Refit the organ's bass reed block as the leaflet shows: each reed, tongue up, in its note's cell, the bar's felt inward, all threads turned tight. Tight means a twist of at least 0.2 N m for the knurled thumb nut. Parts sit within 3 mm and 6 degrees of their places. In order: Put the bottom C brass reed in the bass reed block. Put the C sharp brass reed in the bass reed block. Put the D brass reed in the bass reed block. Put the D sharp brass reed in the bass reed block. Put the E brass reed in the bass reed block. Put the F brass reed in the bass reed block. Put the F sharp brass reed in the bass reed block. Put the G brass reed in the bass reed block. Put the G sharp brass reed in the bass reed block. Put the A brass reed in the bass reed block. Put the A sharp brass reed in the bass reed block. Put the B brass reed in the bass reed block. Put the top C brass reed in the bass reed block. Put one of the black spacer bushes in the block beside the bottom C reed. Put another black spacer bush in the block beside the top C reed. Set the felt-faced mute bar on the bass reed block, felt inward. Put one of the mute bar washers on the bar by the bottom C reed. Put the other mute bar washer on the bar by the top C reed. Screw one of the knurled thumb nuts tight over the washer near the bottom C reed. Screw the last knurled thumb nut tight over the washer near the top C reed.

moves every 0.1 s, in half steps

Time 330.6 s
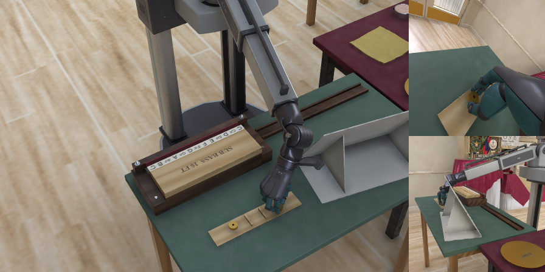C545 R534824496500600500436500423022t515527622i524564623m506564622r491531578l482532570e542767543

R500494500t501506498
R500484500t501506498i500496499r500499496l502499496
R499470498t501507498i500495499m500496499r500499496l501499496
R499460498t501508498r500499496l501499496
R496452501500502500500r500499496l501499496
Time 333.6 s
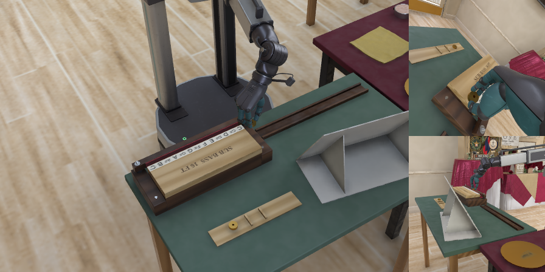C545 R518794560500600500425500434020t515528622i524563623m506563622r492529564l483531556e529742604

hold
hold
hold
hold
hold
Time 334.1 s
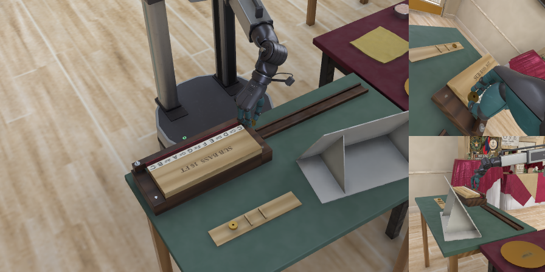C545 R518795561500600500425500434020t515528622i524563623m506563622r492529564l483531556e529742606

hold
R495494510500502500500
R490486525500506500500
R487478539500512500500
R484478549500516500500
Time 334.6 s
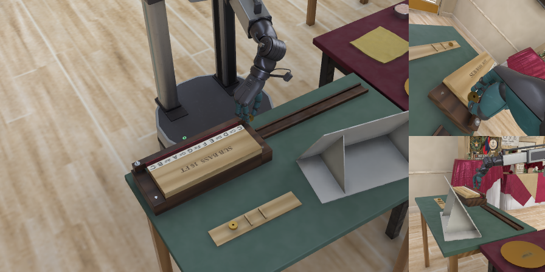C545 R516792566500600500422500437020t515528622i524563623m506563622r492529564l483531556e528739610

R481486552500516500500
R481496550503516501500t501510497i498494499
R484506542503514501500t502512496m500495498
R489514532501510502500i499493498
R493522520500508500500t502510497i499494499
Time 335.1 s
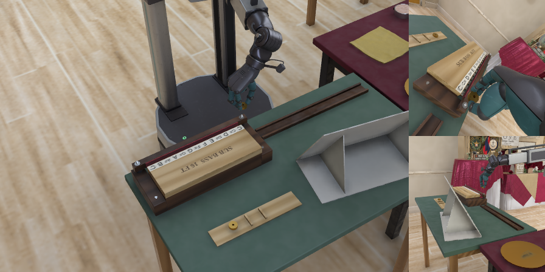C545 R512792578500600500415500448020t515528622i523563623m507563622r492529564l483531556e526739619

R496528512502508499500t501508498i499495499m500497499
R498526505
R500520500
R500516500
R500514500
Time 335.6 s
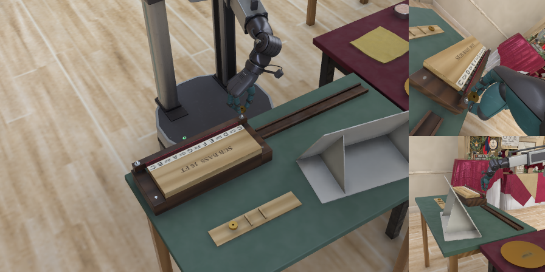C545 R511798580500600500413500451020t515528622i523563623m507563622r492529564l483531556e526744620

R499508498
R499504498
hold
hold
hold
R499504498
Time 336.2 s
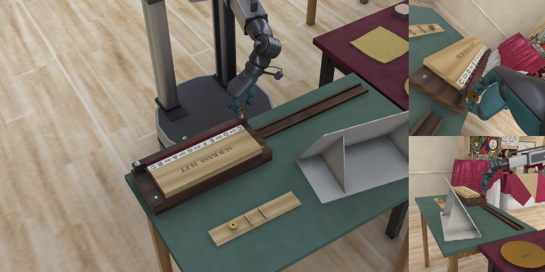C545 R511799580500600500413500451020t515528622i523563623m507563622r492529564l483531556e526745620

R497508499
R497508499
R499506498
hold
hold
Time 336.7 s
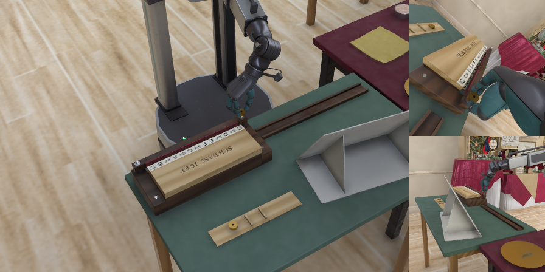C545 R511801580500600500413500451020t515528622i523563623m507563622r492529564l483531556e526746620

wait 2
R502502499
R502504499
R501506497
R499506498
R500508500
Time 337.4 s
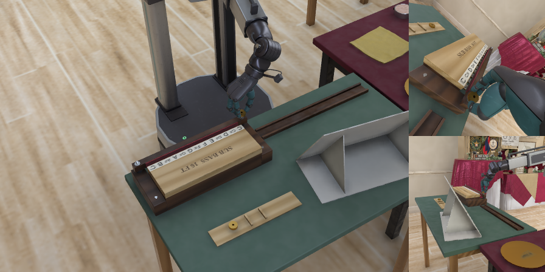C545 R511802580500600500413500451020t515528622i523563623m507563622r492529564l483531556e526747620

R500508500
R499508498
hold
hold
R510502503t500507498i500497499
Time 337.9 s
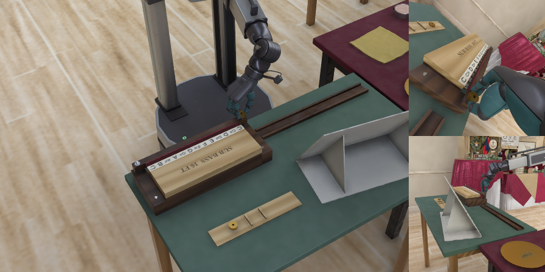C545 R511803580500600500413500451020t515528622i523563623m507564622r492529564l483531556e526748620

R517504506t500502500i500499500m500499500r500500499
R517504511500500500500t500499500i500499500m500499500r500500501
R512504515500500500500t500496501i499498500m500498499r499500500
R505504519r500500499
R500504523t500497500i498494499m500496498r500500499
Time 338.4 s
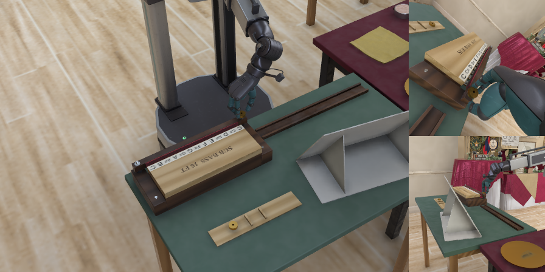C545 R512803583500600500413500451029t515527622i525574624m507568623r492529565l483531557e527748623

R504504526t500496500i498493499m500499499
R511502528t500494500i498496499m500505500r500500503l500500502
R520502524t500496500i499497499m500506500l499500508
R525502516t500499500r499502509l499500506
R529500502i500489497l499501509
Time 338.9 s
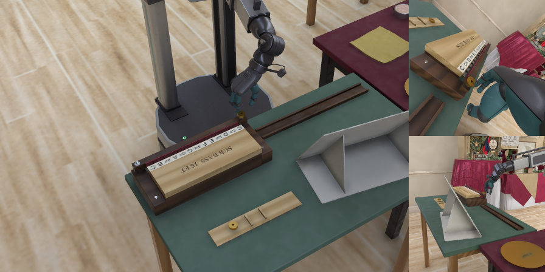C545 R515804589500600500412500452039t514522622i522580623m507572622r492529571l482531563e529749628

R530500489i500487497r499501505
R528500477i501489498r499501505l500502506
R523500470i503495499l500501504
R517500472i502502501
R513500473i501505502m500502501
